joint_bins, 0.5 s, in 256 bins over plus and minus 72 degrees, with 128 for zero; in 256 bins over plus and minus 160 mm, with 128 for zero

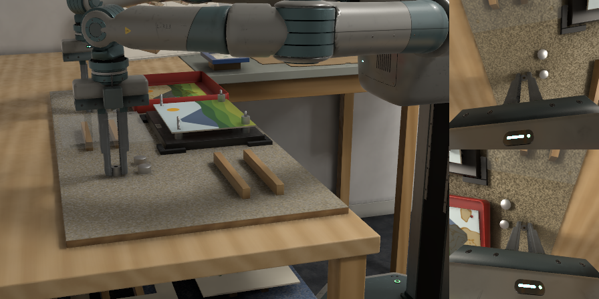R joints 99 24 -103 59 -78 86 -57, 774 -227 28, 0 0 -100, 100 0 0, 17. L joints 95 26 -95 59 95 -90 -57, 773 246 28, 0 0 -100, -100 0 0, 17. Torso joints 581. Base. Camera 882 1459 452, -24 -92 -31, -97 26 -1

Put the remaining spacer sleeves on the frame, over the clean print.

132 128 129 127 130 133 127 26 132 128 130 127 130 123 128 26 128 128 128 128
